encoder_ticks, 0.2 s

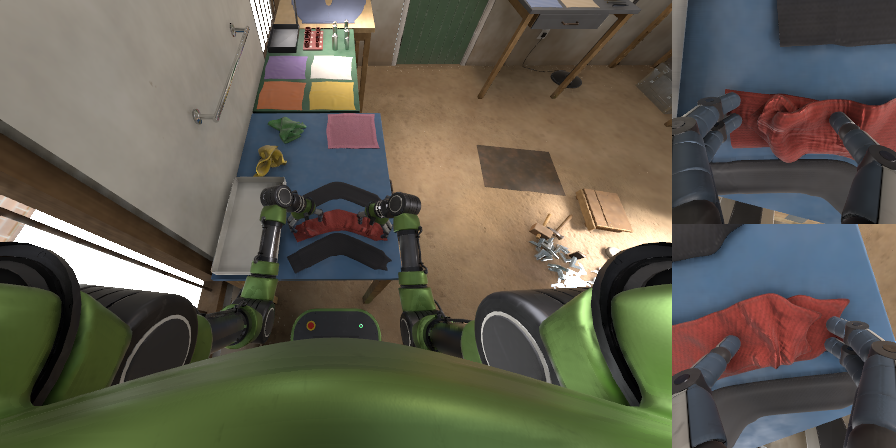R joints -3 -2 106 32 -82 125, 482 -144 779, 0 -1 -100, -50 -86 1, 87, tips 0 -54 146, 12 50 147, -12 50 147. L joints -6 2 102 34 -84 120, 499 117 779, -1 1 -100, 38 -93 -1, 91, tips 0 56 145, 12 -51 147, -12 -51 147. Torso joints 589. Base. Head 0 63. Camera 96 0 1575, 45 0 -89, 0 -100 0
2016,2026,3257,2418,1119,3467,87,0,-54,146,12,50,147,-12,50,147,1981,2075,3203,2438,1090,3419,91,0,56,145,12,-51,147,-12,-51,147,589,0,0,2048,2048,2766

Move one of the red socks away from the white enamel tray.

2019,2025,3257,2417,1117,3464,92,0,-57,146,12,52,147,-12,51,147,1984,2075,3202,2438,1088,3416,96,0,58,145,12,-55,147,-12,-53,147,589,0,0,2048,2050,2765
